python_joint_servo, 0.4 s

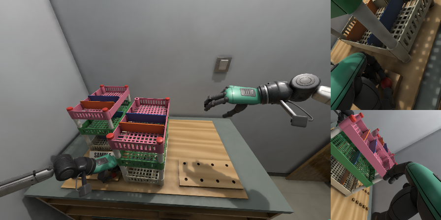R joints 41 95 -35 118 143 -43 -78, 433 -245 1196, 45 30 -84, 17 90 41, 70, tips 15 4 124, 23 89 125, 6 89 125, -10 41 66, -21 39 59. L joints 55 75 -86 119 66 -31 0, 380 201 899, 0 0 -100, -66 75 0, 9, tips 17 -29 106, 18 -62 108, 6 -44 74, -10 -40 65, -21 -39 59. Torso joints 363. Base. Camera 101 -9 1440, 83 -9 -56, -10 -99 0
right.servo_j([0.714, 1.650, -0.610, 2.054, 2.503, -0.756, -1.363])
right.gripper.move(0.070)
right.move_thumb(0.015, 0.004, 0.124)
right.move_index(0.023, 0.089, 0.125)
right.move_middle(0.006, 0.089, 0.125)
right.move_ring(-0.010, 0.041, 0.066)
right.move_little(-0.021, 0.039, 0.059)
left.servo_j([0.967, 1.309, -1.498, 2.078, 1.150, -0.545, -0.006])
left.gripper.move(0.009)
left.move_thumb(0.017, -0.029, 0.106)
left.move_index(0.018, -0.062, 0.108)
left.move_middle(0.006, -0.044, 0.074)
left.move_ring(-0.010, -0.040, 0.065)
left.move_little(-0.021, -0.039, 0.059)
torso.move(0.363)
base.move(0.000, 0.000, 0.000)

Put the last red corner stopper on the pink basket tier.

right.servo_j([0.714, 1.651, -0.611, 2.055, 2.504, -0.756, -1.363])
right.move_ring(-0.010, 0.040, 0.066)
left.servo_j([0.973, 1.317, -1.492, 2.089, 1.159, -0.555, -0.008])
left.gripper.move(0.000)
left.move_thumb(0.019, -0.037, 0.104)
left.move_index(0.020, -0.054, 0.104)
left.move_middle(0.006, -0.044, 0.068)
left.move_ring(-0.010, -0.040, 0.061)
left.move_little(-0.020, -0.039, 0.054)
